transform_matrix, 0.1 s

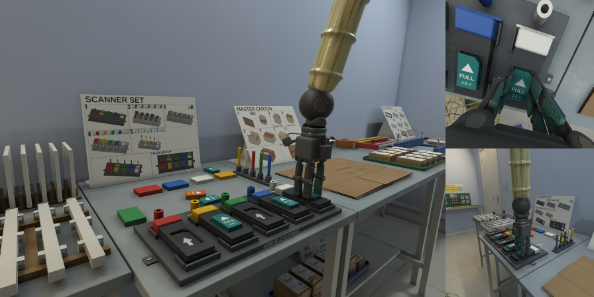R 516 -319 57, 1 0 -100, -12 -99 0, 35. Base. Camera 187 332 297, 71 -68 -19, -69 -72 2
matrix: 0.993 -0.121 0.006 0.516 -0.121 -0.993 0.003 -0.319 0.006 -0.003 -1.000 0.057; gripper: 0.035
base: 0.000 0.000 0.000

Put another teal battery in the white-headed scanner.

matrix: 0.993 -0.121 0.006 0.516 -0.121 -0.993 0.003 -0.320 0.005 -0.004 -1.000 0.056; gripper: 0.048
